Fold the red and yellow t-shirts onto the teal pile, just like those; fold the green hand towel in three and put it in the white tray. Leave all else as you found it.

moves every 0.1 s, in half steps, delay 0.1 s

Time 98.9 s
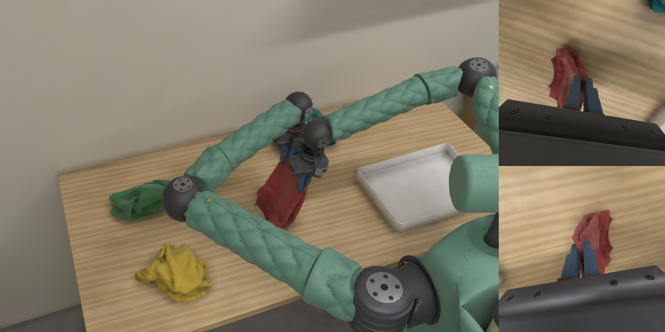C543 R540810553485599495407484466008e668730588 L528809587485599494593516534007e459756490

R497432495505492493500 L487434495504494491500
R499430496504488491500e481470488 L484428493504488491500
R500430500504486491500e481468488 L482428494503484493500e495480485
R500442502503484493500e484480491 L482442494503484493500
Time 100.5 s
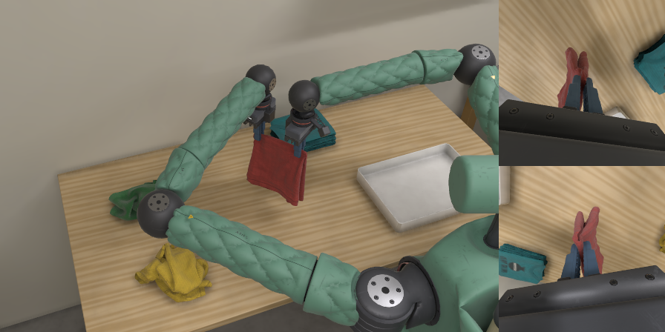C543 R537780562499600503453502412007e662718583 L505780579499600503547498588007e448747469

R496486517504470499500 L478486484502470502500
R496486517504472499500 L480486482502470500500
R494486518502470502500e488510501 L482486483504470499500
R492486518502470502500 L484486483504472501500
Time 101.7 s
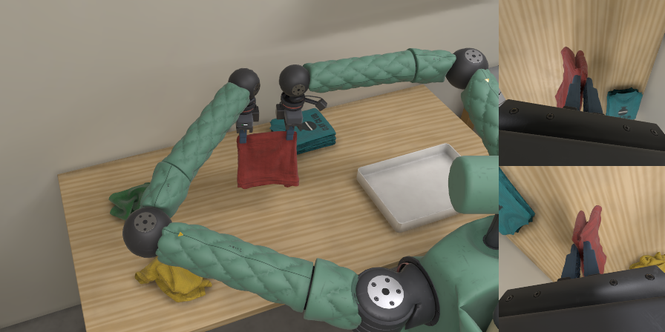C543 R529775574497600508515508401007e657721583 L494775570496599509486490599007e443746453

R486492519504472499500e475512497 L494492483506472499500
R486494519504474499500 L495492485504472499500
R487494517504478499500 L495494487504476499500
R492496510502482500500 L500496490504484499500
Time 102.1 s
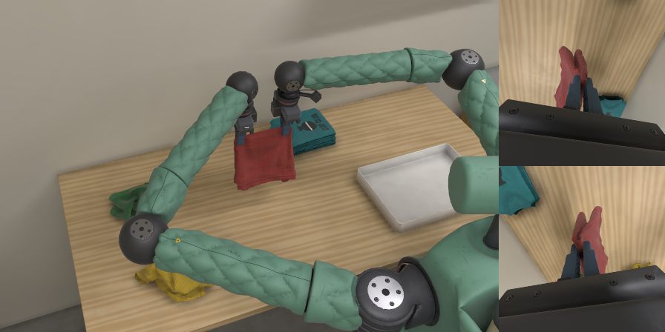C543 R526774579497599509533510406007e655721583 L492774567495599512467487593007e442746449

R495496505502488500500 L501496494502488500500
hold
L503496497
L503496497502500500500
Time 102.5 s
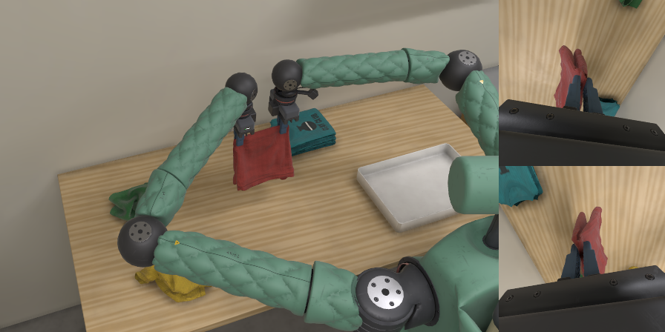C543 R525774580496599510538511408007e654722582 L492774566494599512462486591007e441746449

R504496499
hold
hold
R504498499500498500500
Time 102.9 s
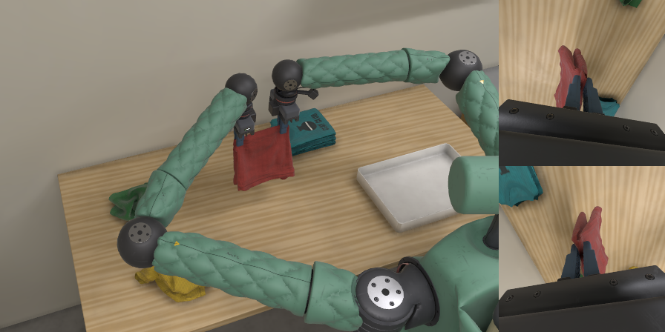C543 R525774580496599510538511408007e654722583 L492774566495599513462486591007e441747448

hold
B501499500
B504496500
B510490500
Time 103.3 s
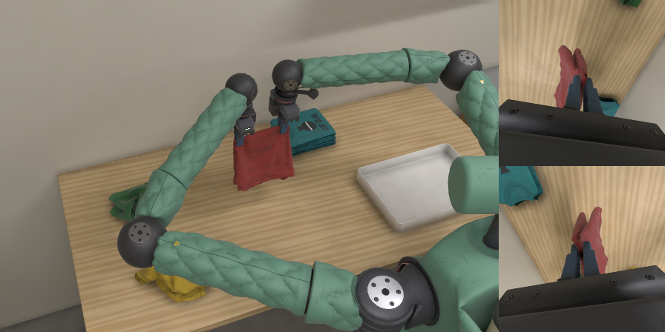C543 R525774580496599510539511408007e654722583 L492774567495599513462486591007e442747449

B516484500
B520479500
B524476500
B527474500
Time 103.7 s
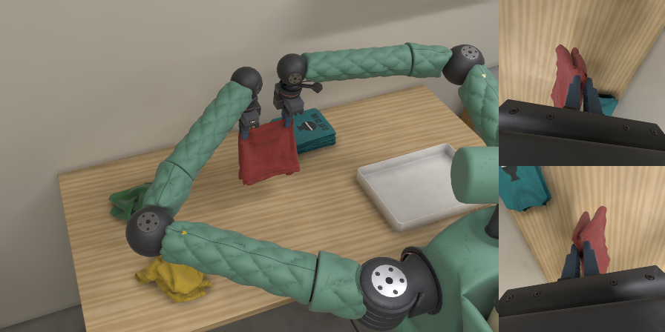C543 R531774592496599510539511408007e660722594 L497774578495599513462486591007e447747460

B526474500
B525475500
B522478500
R501494496 B517482500
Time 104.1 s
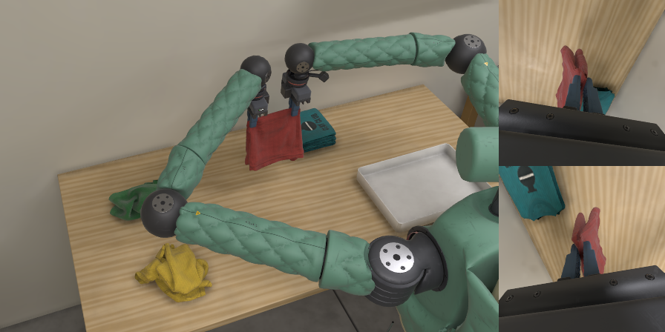C543 R536774605496599510539511408007e665722607 L503774591495599513462486591007e452747472

B511488500
B505495500
hold
hold
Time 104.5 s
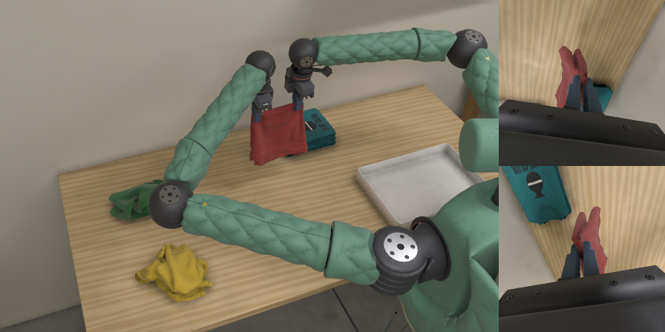C543 R538774608496599510539511408007e666722611 L505774594495599513462486591007e454747476

hold
hold
hold
hold
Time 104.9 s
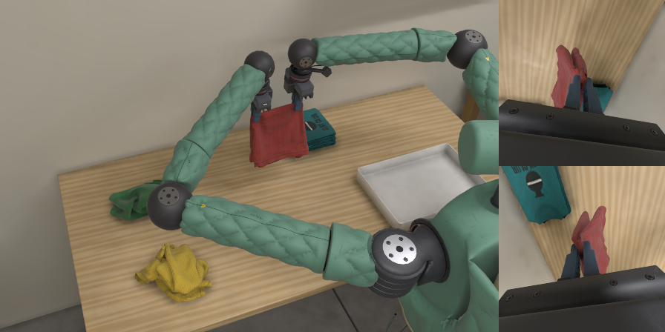C543 R538774608496599510539511408007e667722611 L505774595495599513462486591007e454747477

hold
hold
R503496497
hold
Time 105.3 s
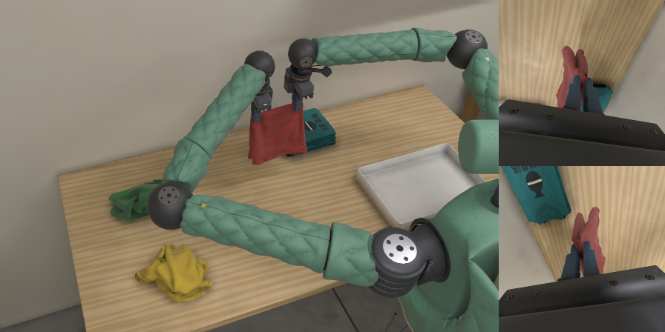C543 R538774608496599510539511408007e667722611 L504774594495599513462486591007e454747476

R504498501
hold
hold
hold
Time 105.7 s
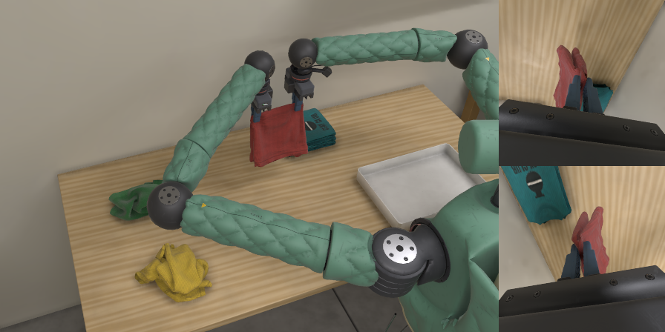C543 R538774608496599510539511408007e667722611 L505774594495599513462486591007e454747476

hold
hold
hold
hold
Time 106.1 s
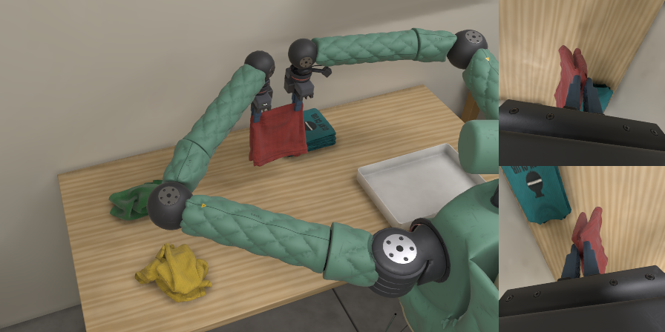C543 R538774608496599510539511408007e667722611 L505774594495599513462486591007e454747476

hold
hold
hold
hold
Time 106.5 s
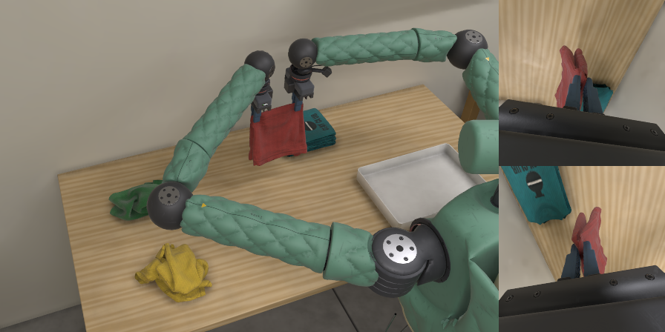C543 R538774608496599510539511408007e667722611 L505774594495599513462486591007e454747476

hold
hold
hold
hold
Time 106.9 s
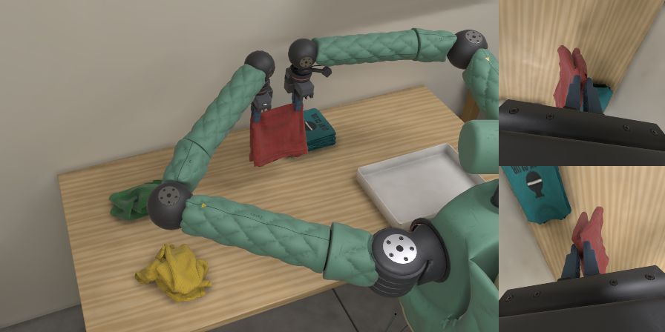C543 R538774608496599510539511408007e667722611 L505774594495599513462486591007e454747476

hold
hold
hold
hold
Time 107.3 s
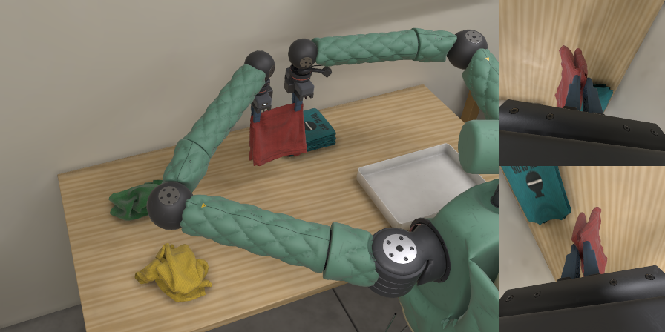C543 R538774608496599510539511408007e667722611 L505774594495599513462486591007e454747476

hold
hold
hold
hold
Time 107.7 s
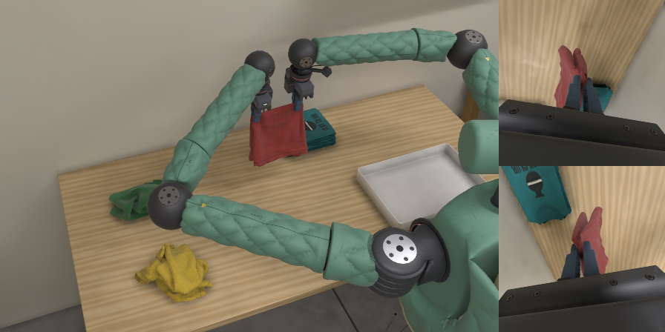C543 R538774608496599510539511408007e667722611 L505774594495599513462486591007e454747476

hold
hold
R501496506502496500500 L504498499502494500500
R499496515502490500500 L504498501504488499500
R495496524502484500500 L503496503504484499500
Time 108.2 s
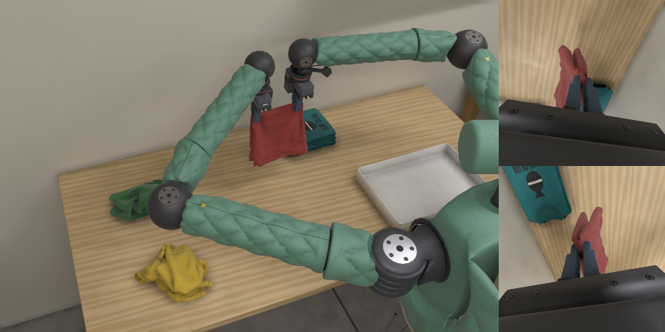C543 R537774610496599511542511410007e666722611 L505774595494599514458485590007e454747476

R492496528504478499500 L503496505503480497500
R489498533506476499500 L506496507505476497500
R489498535506474499500 L508496508508472498500
R487496536506472499500 L508496508508472498500
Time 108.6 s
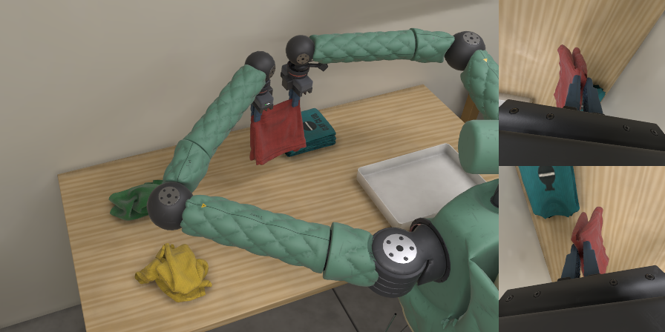C543 R535774617495599513557513419007e665724611 L505774596494598517443482580007e454747477

R487496534506472499500e472510496 L508496508508472498500
R485496534508472498500 L508496508507472496500
R485496534508472498500 L510496508509472496500
R485498534507472496500 L510496508509474496500
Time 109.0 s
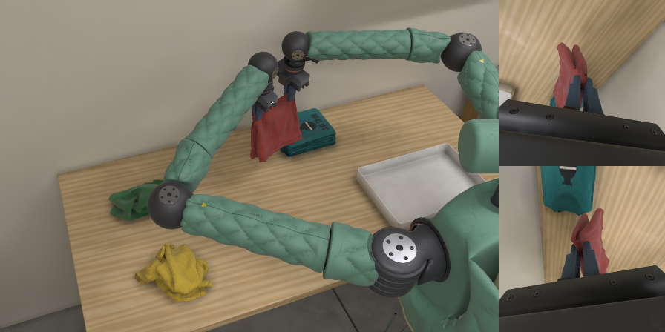C543 R531774625494598516572515433007e662725611 L506774598492597521428480566007e455748477

R483496534507472496500 L510496510507472496500
R482496531508472498500 L511496512507472496500e503502514
R482496531508472498500 L513496512509474496500e503502512
R482496529505474497500 L513494512509474496500e503506514
